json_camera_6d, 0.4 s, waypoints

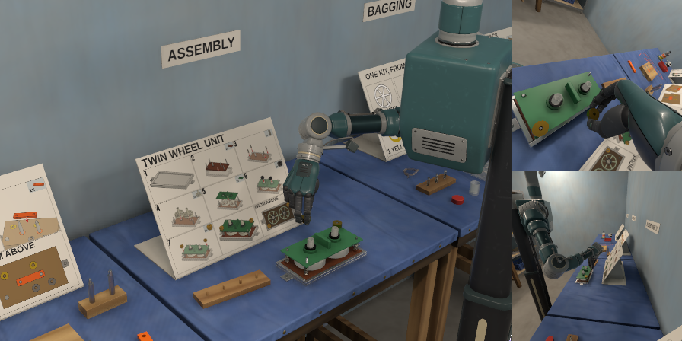R 124 113 1745, -2 89 45, -34 42 -84, 18, tips 15 30 125, 24 64 126, 6 63 125, -10 42 56, -22 42 51. Base. Camera 980, 1 -89 -45
{"arm": {"position": [0.124, 0.113, 1.745], "rotation": [0.942, 0.164, -0.293, -0.335, 0.418, -0.845], "gripper": 0.018, "thumb": [0.015, 0.030, 0.125], "index": [0.024, 0.064, 0.126], "middle": [0.006, 0.063, 0.125], "ring": [-0.010, 0.042, 0.056], "little": [-0.022, 0.042, 0.051]}, "base": [0.000, 0.000, 0.000]}

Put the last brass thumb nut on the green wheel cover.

{"arm": {"position": [0.121, 0.147, 1.652], "rotation": [0.995, 0.051, -0.090, -0.103, 0.436, -0.894], "gripper": 0.003, "thumb": [0.016, 0.044, 0.121], "index": [0.023, 0.056, 0.124], "middle": [0.006, 0.059, 0.124], "ring": [-0.010, 0.042, 0.056], "little": [-0.021, 0.041, 0.051]}, "base": [0.000, 0.000, 0.000]}
